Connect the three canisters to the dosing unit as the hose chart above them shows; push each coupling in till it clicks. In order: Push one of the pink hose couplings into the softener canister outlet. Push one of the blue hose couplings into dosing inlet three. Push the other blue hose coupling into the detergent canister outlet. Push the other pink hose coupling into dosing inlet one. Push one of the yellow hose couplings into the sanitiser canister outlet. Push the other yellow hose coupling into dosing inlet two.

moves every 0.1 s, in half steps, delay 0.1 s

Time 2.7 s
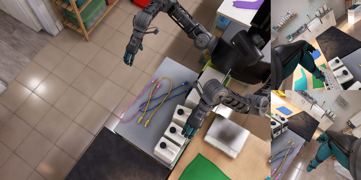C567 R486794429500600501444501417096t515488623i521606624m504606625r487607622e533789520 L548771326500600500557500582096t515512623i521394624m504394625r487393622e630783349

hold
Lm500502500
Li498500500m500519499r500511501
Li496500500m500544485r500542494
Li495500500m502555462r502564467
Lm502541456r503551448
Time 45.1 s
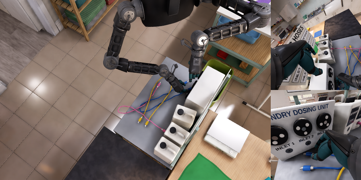C567 R570898422563577513520500402015t515526625i515568626m506544574r490540566e449842453 L561809406500600500509500600042t515492624i515415625m506456574r490460566e650759464

R530538506500520500500
R516532501e531520518
R509524504500504500500e517508507
hold
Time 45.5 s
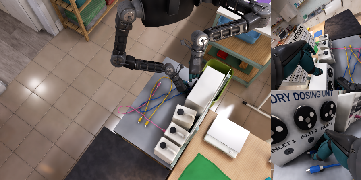C567 R575905423564577505509500400015t515526625i515568626m506544574r490540566e456847458 L562809406500600500509500600042t515492624i515415625m506456574r490460566e650759464

R500504500
Rt499500499
Rt498500499
Rt498507500i500495500
Rt499505500
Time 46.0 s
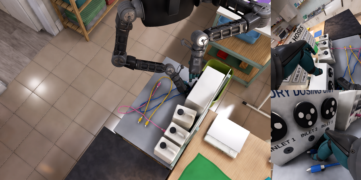C567 R576906423564576505509500400014t516526624i515568626m506544574r490540566e456847458 L562809406500600500509500600042t515492624i515415625m506456574r490460566e650759464

Rt499505500i500494500
Rt498506500i500494500
Ri500494500
Rt499505500i501494500
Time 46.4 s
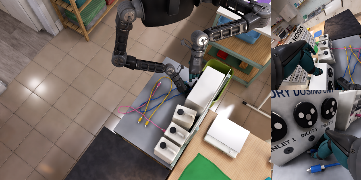C567 R576906423564576505509500400006t516531625i515561626m506544574r490540566e456847458 L562809406500600500509500600042t515492624i515415625m506456574r490460566e650759464

Rt499506498i501494498
Rt500514495i502486495m500500497r500501498
Rt501523491i504479491r500500497
Rt501525491i504479491m500500497
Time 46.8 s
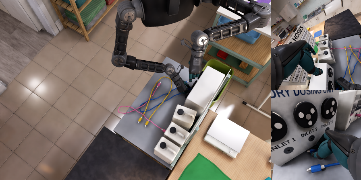C567 R576906423564576505509500400003t517533625i516559626m507544572r490541564e456847458 L562809406500600500509500600042t515492624i515415625m506456574r490460566e650759464

Rt501524491i504478491m500500497r500500497
Rm500500497r500500497
Rm500500497
Rm500500497r500500497
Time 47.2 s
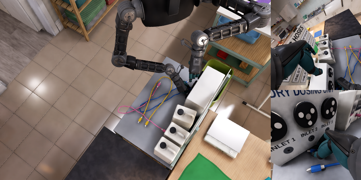C567 R576906423564576505509500400003t517533625i516558625m507544569r490540561e456847458 L562809406500600500509500600042t515492624i515415625m506456574r490460566e650759464

R498500499
R493478500m500500497r500501497
R487454498500502500500t500520492i503481492m500500497
R471444497500514500500t499513496i502488496m500500497r500501498
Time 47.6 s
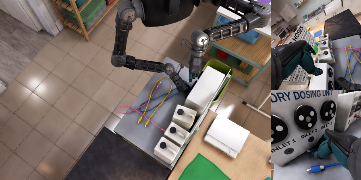C567 R574901423564577505508500400003t517533624i516559625m507544565r490541558e453846458 L562809406500600500509500600042t515492624i515415625m506456574r490460566e650759464

R456446497500528500500t499511497i502490497m500500497r500501498e469500520
R445456496500540500500t500512496i502489496m500501498e476506532
R442468490500548500500t500515495i502486495r500501499e487510542
R450486485500552500500t500518494i502484494e506516545
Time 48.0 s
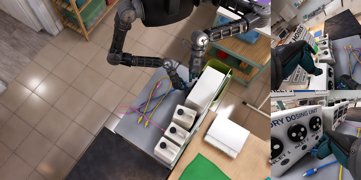C567 R563891421563577488481500402004t517533625i516559626m507545563r490542556e448847464 L561809406500600500509500600042t515492624i515415625m506456574r490460566e650759464

R462502482500552500500t500520493i503482493r500501500e524520540
R473514475500550500500t501522492i504480492
R484520470500546500500t500519493i503482493
R507518468500528500500t500512496i502488496
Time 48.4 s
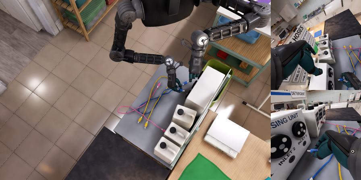C567 R556893415555576466447500415003t517534624i517559626m507545563r490543556e455851472 L561809406500600500509500600042t515492624i515415625m506456574r490460566e650759464

R527512470t500511497i500489497
R530506474
R520502485
R509500494i502489496
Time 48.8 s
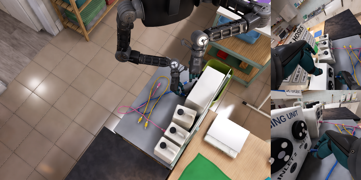C567 R561895410553577464443500418004t517533625i516559626m507545563r490543556e463852471 L562809406500600500509500600042t515492624i515415625m506456574r490460566e650759464

hold
hold
R502500501
R501500498500502500500
